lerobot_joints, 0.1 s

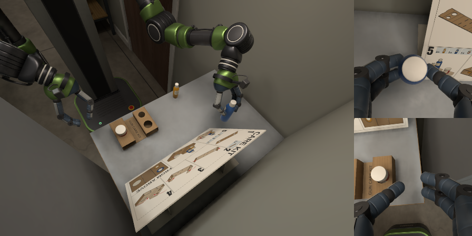R joints -2 5 132 39 -98 99, 545 -137 162, 59 0 -81, 0 -100 0, 22, tips 0 -20 146, 12 19 146, -12 19 146. L joints 16 43 74 48 -95 73, 792 311 174, 57 -2 -82, -4 -100 0, 27, tips 0 22 145, 12 -21 147, -12 -22 147. Torso joints 545. Base. Camera 922 -67 687, -35 33 -88, 57 82 9
{"right_j1.pos": -2.2, "right_j2.pos": 5.2, "right_j3.pos": 132.4, "right_j4.pos": 38.9, "right_j5.pos": -97.6, "right_j6.pos": 98.7, "right_grip.pos": 17, "right_thumb_x.pos": 0.0, "right_thumb_y.pos": -20.3, "right_thumb_z.pos": 145.6, "right_index_x.pos": 11.5, "right_index_y.pos": 18.9, "right_index_z.pos": 146.3, "right_middle_x.pos": -11.5, "right_middle_y.pos": 18.6, "right_middle_z.pos": 146.1, "left_j1.pos": 15.7, "left_j2.pos": 43.0, "left_j3.pos": 73.7, "left_j4.pos": 48.4, "left_j5.pos": -94.7, "left_j6.pos": 73.2, "left_grip.pos": 21, "left_thumb_x.pos": 0.0, "left_thumb_y.pos": 22.4, "left_thumb_z.pos": 145.2, "left_index_x.pos": 11.5, "left_index_y.pos": -20.6, "left_index_z.pos": 146.5, "left_middle_x.pos": -11.5, "left_middle_y.pos": -22.4, "left_middle_z.pos": 146.6, "t1.pos": 544.7, "forward.pos": 0.0, "left.pos": 0.0, "turn_left.pos": 0.0}

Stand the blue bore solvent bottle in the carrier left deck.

{"right_j1.pos": -2.2, "right_j2.pos": 5.2, "right_j3.pos": 132.4, "right_j4.pos": 39.0, "right_j5.pos": -97.6, "right_j6.pos": 98.7, "right_grip.pos": 18, "right_thumb_x.pos": 0.0, "right_thumb_y.pos": -20.2, "right_thumb_z.pos": 145.6, "right_index_x.pos": 11.5, "right_index_y.pos": 19.0, "right_index_z.pos": 146.3, "right_middle_x.pos": -11.5, "right_middle_y.pos": 18.9, "right_middle_z.pos": 146.1, "left_j1.pos": 12.4, "left_j2.pos": 36.8, "left_j3.pos": 86.5, "left_j4.pos": 49.2, "left_j5.pos": -98.0, "left_j6.pos": 77.8, "left_grip.pos": 10, "left_thumb_x.pos": 0.0, "left_thumb_y.pos": 11.4, "left_thumb_z.pos": 141.8, "left_index_x.pos": 11.5, "left_index_y.pos": -11.8, "left_index_z.pos": 143.7, "left_middle_x.pos": -11.5, "left_middle_y.pos": -14.0, "left_middle_z.pos": 144.0, "t1.pos": 544.7, "forward.pos": 0.1, "left.pos": 0.0, "turn_left.pos": 0.0}
